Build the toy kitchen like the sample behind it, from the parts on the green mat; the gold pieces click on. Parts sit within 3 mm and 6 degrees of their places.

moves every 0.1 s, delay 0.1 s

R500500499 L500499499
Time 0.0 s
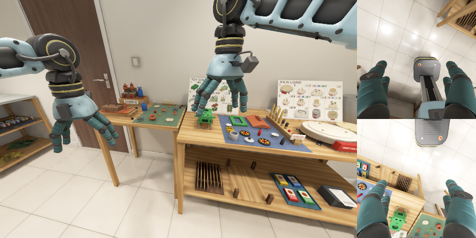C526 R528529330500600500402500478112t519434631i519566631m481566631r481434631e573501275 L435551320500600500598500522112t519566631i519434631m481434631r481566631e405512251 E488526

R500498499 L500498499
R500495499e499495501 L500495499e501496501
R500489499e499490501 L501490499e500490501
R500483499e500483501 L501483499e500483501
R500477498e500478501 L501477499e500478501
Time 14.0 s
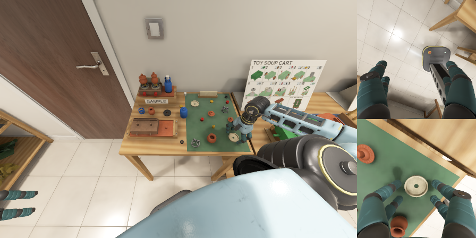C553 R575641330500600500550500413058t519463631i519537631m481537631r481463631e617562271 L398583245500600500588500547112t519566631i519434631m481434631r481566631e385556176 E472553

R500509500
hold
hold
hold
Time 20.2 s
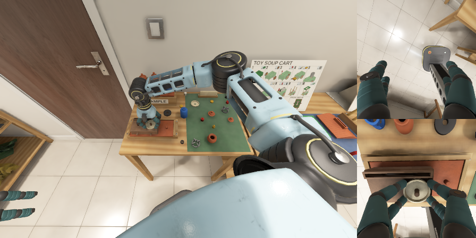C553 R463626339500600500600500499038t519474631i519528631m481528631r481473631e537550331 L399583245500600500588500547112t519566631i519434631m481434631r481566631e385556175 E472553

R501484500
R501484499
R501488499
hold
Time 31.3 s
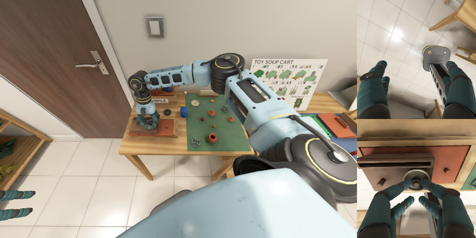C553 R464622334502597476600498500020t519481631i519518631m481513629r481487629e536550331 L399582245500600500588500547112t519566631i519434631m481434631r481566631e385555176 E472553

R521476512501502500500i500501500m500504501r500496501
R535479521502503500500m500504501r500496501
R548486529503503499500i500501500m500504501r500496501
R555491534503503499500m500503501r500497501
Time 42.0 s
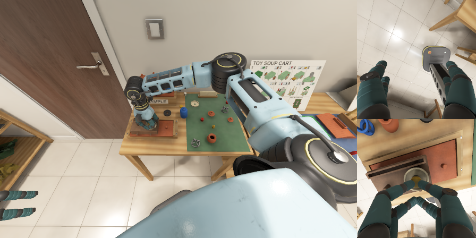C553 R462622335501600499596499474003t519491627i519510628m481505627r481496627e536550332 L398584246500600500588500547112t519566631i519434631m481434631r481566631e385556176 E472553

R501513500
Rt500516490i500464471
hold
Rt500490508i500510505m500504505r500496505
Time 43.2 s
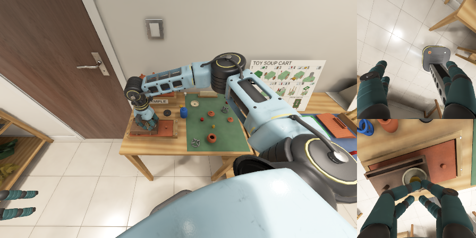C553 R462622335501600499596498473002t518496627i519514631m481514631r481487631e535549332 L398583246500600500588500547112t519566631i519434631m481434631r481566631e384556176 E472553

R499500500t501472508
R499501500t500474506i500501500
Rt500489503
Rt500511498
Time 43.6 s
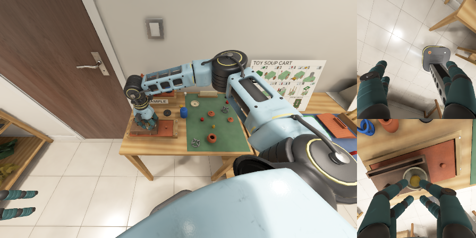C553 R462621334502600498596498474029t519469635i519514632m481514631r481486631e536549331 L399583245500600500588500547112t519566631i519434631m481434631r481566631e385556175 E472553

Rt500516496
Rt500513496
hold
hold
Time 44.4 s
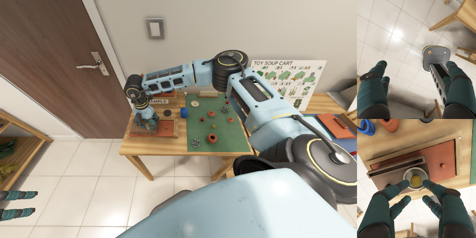C553 R462621334501600498596498474028t519477631i519522632m481522631r481478631e537549331 L399583245500600500588500547112t519566631i519434631m481434631r481566631e385556175 E472553

R504489501500502500500
R509480504501505500500
R522478511502511501500
R536482518503517502500
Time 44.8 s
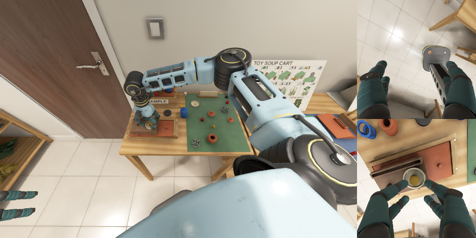C553 R465616336501600499595499469030t519477631i519523632m481523631r481476631e540546331 L399583245500600500588500547112t519566631i519434631m481434631r481566631e386556175 E472553

R547489523503521503500
R551494526504523503500
R550498526504523503500
R548501525503524503500
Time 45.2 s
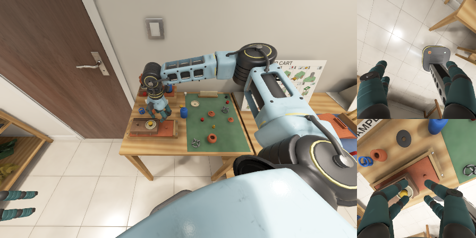C553 R480613344497600504584504446030t519477631i519523632m481523631r481476631e557544332 L399583245500600500588500547112t519566631i519434631m481434631r481566631e385556175 E472553

R546502524503524503500
R545503523503524503500
R544504523503524503500e537501489
R542504522503523504500e534501488
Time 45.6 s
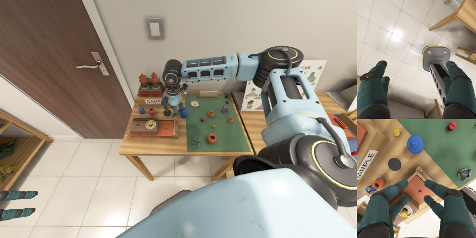C553 R497614353494599509563510423030t519477631i519523632m481523631r481476631e571545329 L399583245500600500588500547112t519566631i519434631m481434631r481566631e385556175 E472553

R542504522503523505500
R541504521503523505500
R541505521503524505500
R540505520502524505500
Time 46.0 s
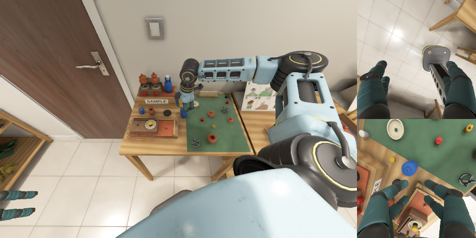C553 R509616360492599513542515411030t519477631i519523632m481523631r481476631e583547324 L399583245500600500588500547112t519566631i519434631m481434631r481566631e385556175 E472553

R539505520502523506500
R539505520502523506500
R539505520502523506500
R540505520502523506500
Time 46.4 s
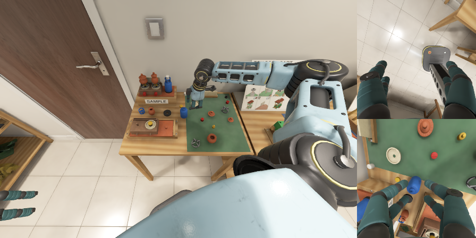C553 R522617367489598518515519403030t519477631i519523632m481523631r481476631e592549318 L399583245500600500588500547112t519566631i519434631m481434631r481566631e385556175 E472553

R539506520502523507500
R539506520502523507500
R539506520501523508500
R540506521501523508500
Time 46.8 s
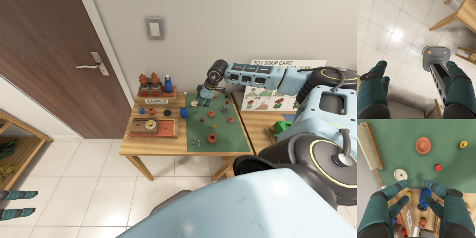C553 R536620375486596523483521404030t519477631i519523632m481523631r481476631e598551312 L399583245500600500588500547112t519566631i519434631m481434631r481566631e385556175 E472553

R540507521501523508500
R541507521501523508500
R541507521501523509500
R542508521501523509500
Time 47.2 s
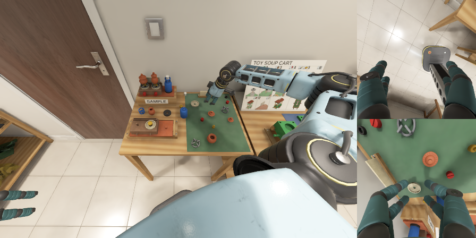C553 R548622382483595527460518410030t519477631i519523632m481523631r481476631e602552308 L399583245500600500588500547112t519566631i519434631m481434631r481566631e385556175 E472553

R543508522500522509500
R544509523500522509500
R545510524500522510500
R546511524500522510500
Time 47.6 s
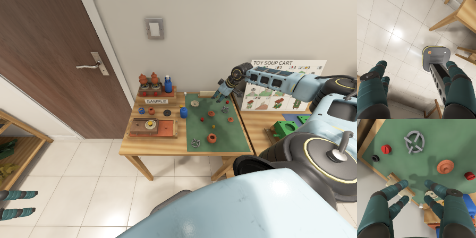C553 R564626391480593532434511426030t519477631i519523632m481523631r481476631e604553306 L398583245500600500588500547112t519566631i519434631m481434631r481566631e385556175 E472553

R548513525500522510500
R547515524500521510500
R540518521500518508500
R530519516501514506500
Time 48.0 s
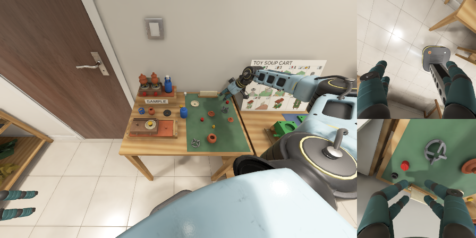C553 R579631399477590536418502443030t519477631i519523632m481523631r481476631e602554308 L398583245500600500588500547112t519566631i519434631m481434631r481566631e385556175 E472553

R518514509501509503500e493502510
hold
hold
hold
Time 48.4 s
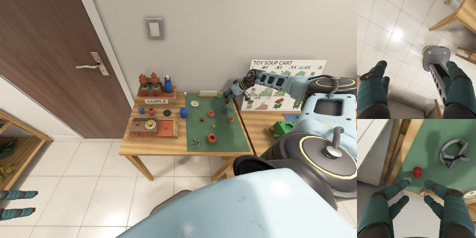C553 R582634401478590538415501448030t519477631i519523632m481523631r481476631e600555310 L398583245500600500588500547112t519566631i519434631m481434631r481566631e385556175 E472553

R500499499500500500500
hold
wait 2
R498507498500501501500
R497515497499503501500
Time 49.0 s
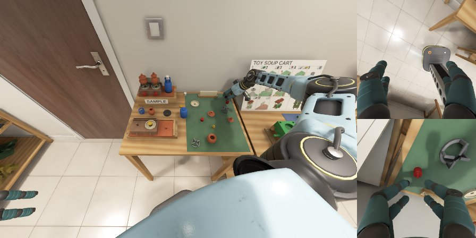C553 R582635401478590538414500448030t519477631i519523632m481523631r481476631e600555310 L398583245500600500588500547112t519566631i519434631m481434631r481566631e385556175 E472553

R498520498
R499518498
R500511499
hold
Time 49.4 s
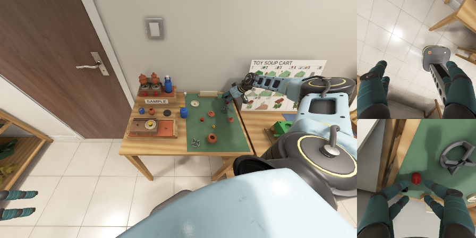C553 R582641401478590537413499450030t519477631i519523632m481523631r481476631e598556312 L398583245500600500588500547112t519566631i519434631m481434631r481566631e385556175 E472553

R501501499
hold
hold
hold
hold
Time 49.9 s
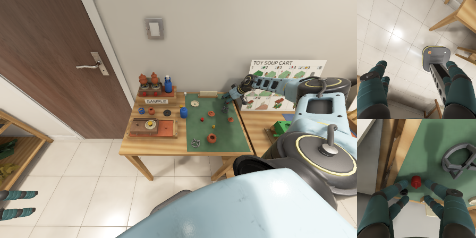C553 R582642401478590538413499450030t519477631i519523632m481523631r481476631e597557312 L398583245500600500588500547112t519566631i519434631m481434631r481566631e385556175 E472553

hold
R498498498
hold
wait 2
Rt500505500i500494500m500495500r500505500
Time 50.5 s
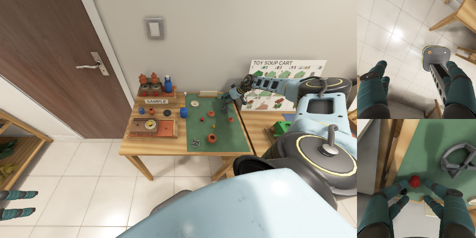C553 R581641401478590538413499450030t519477631i519523632m481523631r481476631e598557312 L398583245500600500588500547112t519566631i519434631m481434631r481566631e385556175 E472553

hold
Rt500505500i500494500m500495500
Rt500505500i500494500m500495500r500505500
Rt500505500i500494500m500495500r500505500
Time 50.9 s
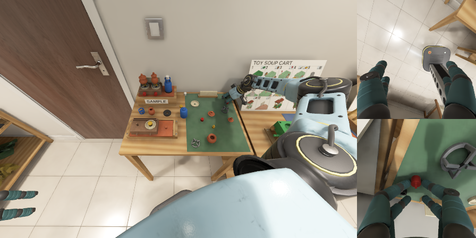C553 R581641401478590538413499450018t519483631i519517632m481517631r481482631e598557312 L398583245500600500588500547112t519566631i519434631m481434631r481566631e385556175 E472553

Rt500502500i500496500m500495500
Rt500499500i500499499m500495500r500505500
Rm500495500r500505500
Rr500505500
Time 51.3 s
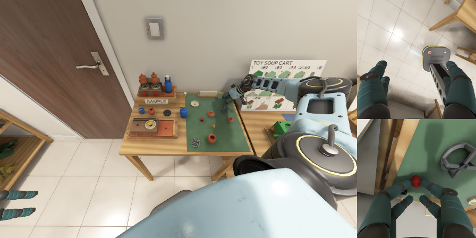C553 R581641401478590538413499450018t519482632i519516632m481512631r481487631e598556312 L398583245500600500588500547112t519566631i519434631m481434631r481566631e385556175 E472553

Rt500510497i500485495m500489496r500510496
Rt500518493i500474489m500480489r500519490
Rt500523489i500467482m500473482r500526483
R499498499m500478485r500522486
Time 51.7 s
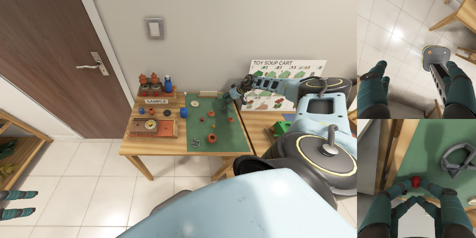C553 R581641401478590538413499450013t519484631i519514631m481505628r481494628e598557312 L398583245500600500588500547112t519566631i519434631m481434631r481566631e385556175 E472553

R496488496502498498500i500468481m500478486r500522486
R490479491504495497500
R477473481506490494500i500467481
R465474472508486492500
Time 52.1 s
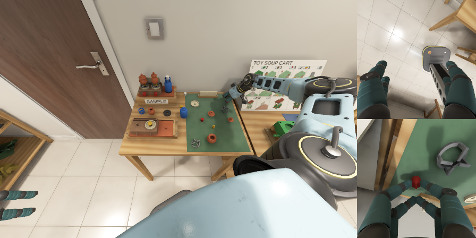C553 R578636398479589539416504446013t519485630i519514631m481504628r481494628e602554308 L399583245500600500588500547112t519566631i519434631m481434631r481566631e385556175 E472553

R457477467510483490500
R454481466510482490500
R454484466510481489500
R456487467510481489500
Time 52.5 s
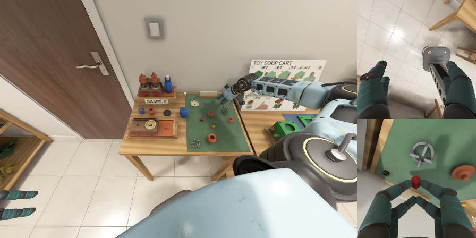C553 R562629386482587546432523431013t519485630i519514631m481504628r481494628e608553300 L398583245500600500588500547112t519566631i519434631m481434631r481566631e385556175 E472553

R457488467510481488500
R458489468510482488500
R459491468510482487500
R460492470510483487500
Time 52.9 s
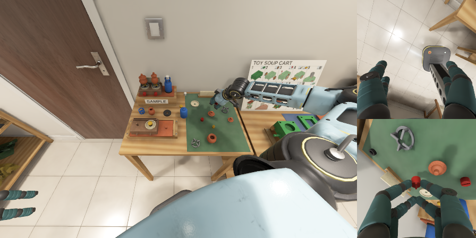C553 R548626376484583553452540422013t519485630i519514631m481504628r481494628e609553297 L398583245500600500588500547112t519566631i519434631m481434631r481566631e385556175 E472553

R461492470509483487500
R462493471509483487500
R463494471509483486500
R463494471509483486500
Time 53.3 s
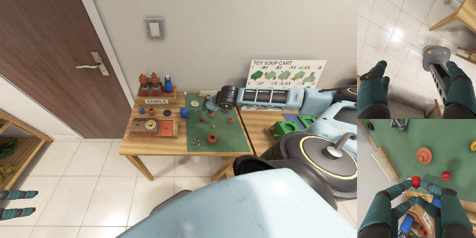C553 R535623366486580559475555420013t519485630i519514631m481504628r481494628e607553300 L398583245500600500588500547112t519566631i519434631m481434631r481566631e385556175 E472553

R463495471509483485500
R463495472509484485500e480502527
R463496472508484485500e474501531
R463496473508484485500
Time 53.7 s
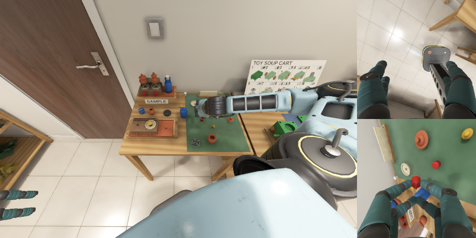C553 R524622358488576564498564423013t519485630i519514631m481504628r481494628e601554308 L398584245500600500588500547112t519566631i519434631m481434631r481566631e385556175 E472553

R464496473508484484500
R465497473509485483500
R464497472509485483500
R464498472508486483500
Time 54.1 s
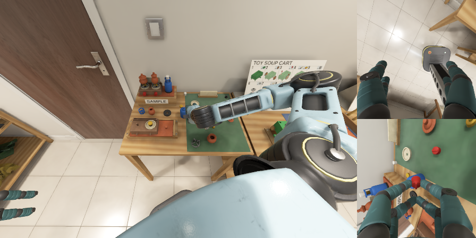C553 R511621348491571570527569433013t519485630i519514631m481504628r481494628e589555320 L399583245500600500588500547112t519566631i519434631m481434631r481566631e385556175 E472553

R463499472507486483500e443504531
R463499472507486483500e438504527
R463500472508486482500e434504523
R463501472508486482500e432505517
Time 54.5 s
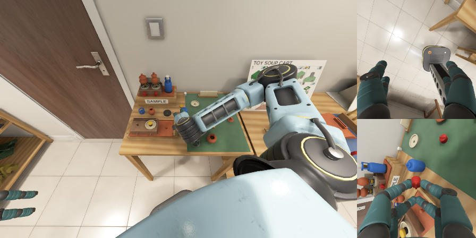C553 R498620339493566575551567446013t519485630i519514631m481504628r481494628e569557329 L399583245500600500588500547112t519566631i519434631m481434631r481566631e385556175 E472553

R463501472507486482500e427498511
R463502472507487482500e422491505
R462502472507487482500e418483498
R461503472507488481500e417482490
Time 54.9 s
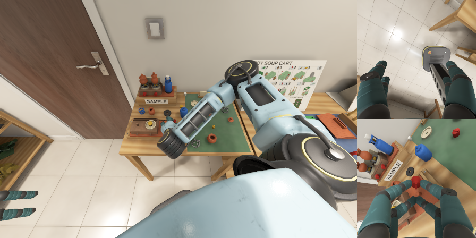C553 R487621331494561579570559459013t519485630i519514631m481504628r481494628e544555332 L399584245500600500588500547112t519566631i519434631m481434631r481566631e385556175 E472553

R461504472507488481500e419483482
R460506472507488480500e423484473
R459507472506488480500e429487467
R458509472506488480500e437499464
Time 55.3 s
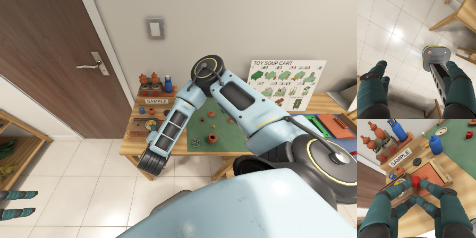C553 R474623322497555583586543474013t519485630i519514631m481504628r481494628e517550324 L399584245500600500588500547112t519566631i519434631m481434631r481566631e386556175 E472553

R457512471506489481500e446508462
R456516472506489481500e455522462
R455521475506489480500e460526460
R454525480506490480500e468535460
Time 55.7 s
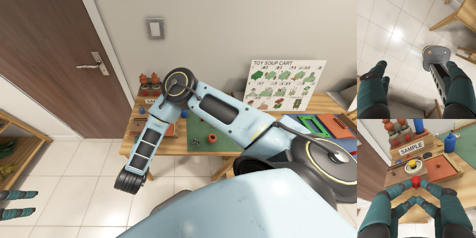C553 R457629313499549587597520490013t519485630i519514631m481504628r481494628e500555311 L399583245500600500588500547112t519566631i519434631m481434631r481566631e386555176 E472553

R460528493505491481500e479538467
R469528507504492484500e491537478
R482521519503493488500e500526491
R492512522502495493500e506516502
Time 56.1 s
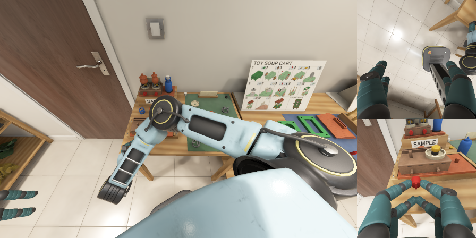C553 R446637315501544590600502498013t519485630i519514631m481504628r481494628e495567302 L399583246500600500588500547112t519566631i519434631m481434631r481566631e386556176 E472553

R499505517e507508506
hold
R502500504500499500500
hold
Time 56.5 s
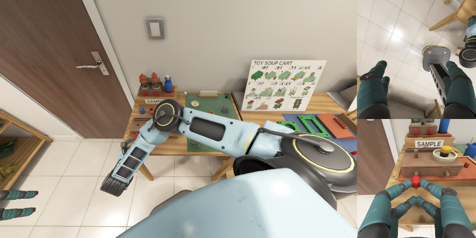C553 R446638318500544590600500500013t519485630i519514631m481504628r481494628e497569303 L399583245500600500588500547112t519566631i519434631m481434631r481566631e386556176 E472553

R501499500
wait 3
R502500500
hold
hold
R502499502497501500500
R502498504495502500500
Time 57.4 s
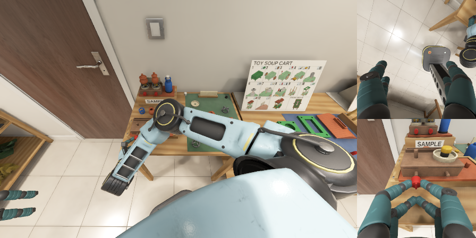C553 R446638318500544590600500500013t519485630i519514631m481504628r481494628e497568304 L399583245500600500588500547112t519566631i519434631m481434631r481566631e386556176 E472553

R502497504495502500500
R502498504
R501498504
R501499506
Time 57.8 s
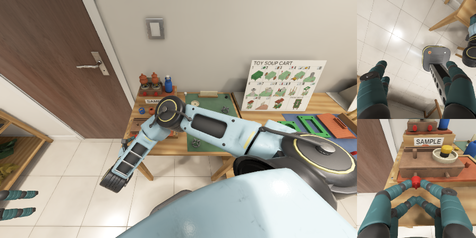C553 R446638319502548588600500498013t519485630i519514631m481504628r481494628e498567306 L399583245500600500588500547112t519566631i519434631m481434631r481566631e386556176 E472553

R501499510
R502500512
R502500511t499520491i501467480
R502500508
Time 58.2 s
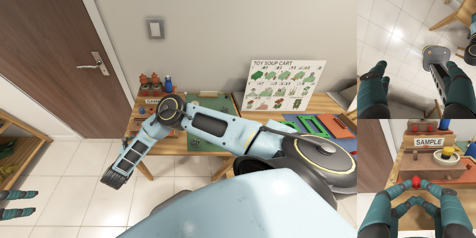C553 R446638322502548588600500498012t519485630i519514631m481504628r481494628e499567307 L399583246500600500588500547112t519566631i519434631m481434631r481566631e386556176 E472553

hold
hold
hold
hold
R502501501t500510496i500482492m500488494r500511494
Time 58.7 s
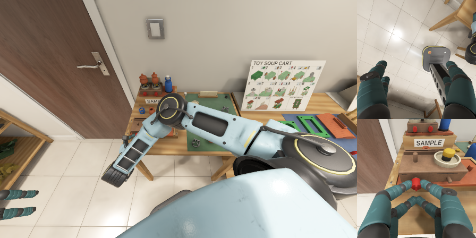C552 R446638323502548588600500498012t518486630i519513631m481504628r481494628e499567308 L399583246500600500588500547112t519566631i519434631m481434631r481566631e385555176 E472553

R502500499t501500500i500501500m500499500r500499500
Rt500498500i500502500m500502500r500498500
R502500498t500496500i500504500m500504500r500496500
R502502493502499501500i500503500m500504500
R502503488504498501500
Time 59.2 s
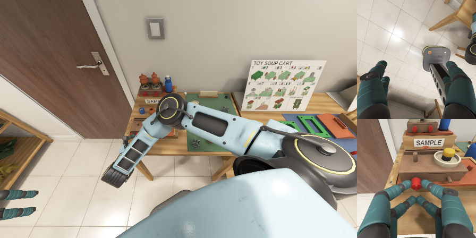C553 R447638322502548588600500498019t518482630i519517631m481507629r481491628e499567307 L399583246500600500588500547112t519566631i519434631m481434631r481566631e386556176 E472553

R502503488504498500500t500499500
R502501493503499500500t500501500i500502500m500508501r500494501
R501500497t500500501m500509502r500492502
Rm500508502r500492502
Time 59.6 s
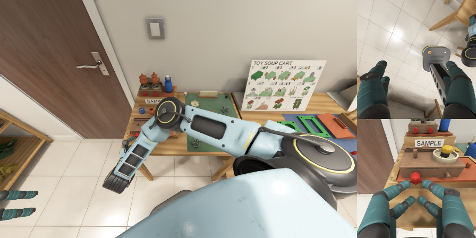C553 R447639319500544590600500500022t518481630i519519631m481514630r481486629e497568305 L399583245500600500588500547112t519566631i519434631m481434631r481566631e386556176 E472553

Rm500505501
Rm500503501r500497501
Rt501505500i500494500m500496500r500503501
Rm500496500
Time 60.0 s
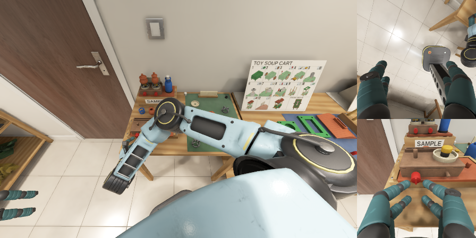C553 R447639319500544590600500500021t518481631i519519631m481518631r481482631e497568304 L399583245500600500588500547112t519566631i519434631m481434631r481566631e386556176 E472553

Rt500505500m500495500r500504500
R501500500t500505500i500494500m500495500r500505500
Rt500505500i500494500r500505500
Rt500505500i500494500m500495500r500505500
